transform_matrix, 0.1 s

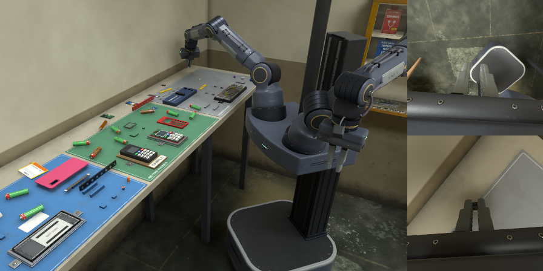R 240 -855 912, -1 -42 -91, -100 1 0, 8. L 200 471 1025, 0 0 -100, 57 -82 0, 15. Base. Camera 772 1070 1535, -27 -83 -49, -95 31 1
right matrix: -0.010 -1.000 -0.005 0.240 -0.906 0.011 -0.423 -0.855 0.423 0.000 -0.906 0.912; gripper: 0.008
left matrix: 0.818 0.575 0.003 0.200 0.575 -0.818 -0.001 0.471 0.002 0.002 -1.000 1.025; gripper: 0.015
base: 0.000 0.000 0.000

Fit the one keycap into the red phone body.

right matrix: 0.147 -0.987 0.067 0.261 -0.894 -0.162 -0.417 -0.796 0.422 0.002 -0.906 0.922; gripper: 0.006
left matrix: 0.818 0.575 0.004 0.200 0.575 -0.818 -0.003 0.472 0.001 0.005 -1.000 1.024
